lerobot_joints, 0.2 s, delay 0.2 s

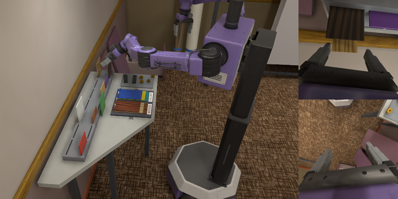R joints 156 73 34 129 75 105 -128, 383 -292 257, 0 0 -100, 62 79 0, 94. L joints 82 9 82 59 -119 -84 107, 733 96 142, 69 31 -65, -34 93 9, 94. Torso joints 776. Base. Camera -114 1199 935, 34 -70 -63, -89 -45 2
{"right_j1.pos": 155.9, "right_j2.pos": 72.8, "right_j3.pos": 34.1, "right_j4.pos": 129.1, "right_j5.pos": 74.8, "right_j6.pos": 104.9, "right_j7.pos": -127.8, "right_grip.pos": 100, "left_j1.pos": 82.1, "left_j2.pos": 9.2, "left_j3.pos": 82.1, "left_j4.pos": 58.8, "left_j5.pos": -118.7, "left_j6.pos": -84.0, "left_j7.pos": 107.0, "left_grip.pos": 100, "t1.pos": 776.4, "forward.pos": 0.0, "left.pos": 0.0, "turn_left.pos": 0.0}

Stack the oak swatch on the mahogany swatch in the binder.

{"right_j1.pos": 155.8, "right_j2.pos": 72.8, "right_j3.pos": 34.1, "right_j4.pos": 129.1, "right_j5.pos": 74.8, "right_j6.pos": 104.8, "right_j7.pos": -127.9, "right_grip.pos": 100, "left_j1.pos": 80.6, "left_j2.pos": 7.3, "left_j3.pos": 81.0, "left_j4.pos": 55.8, "left_j5.pos": -122.3, "left_j6.pos": -80.3, "left_j7.pos": 112.5, "left_grip.pos": 100, "t1.pos": 776.4, "forward.pos": 0.2, "left.pos": 0.0, "turn_left.pos": 0.0}
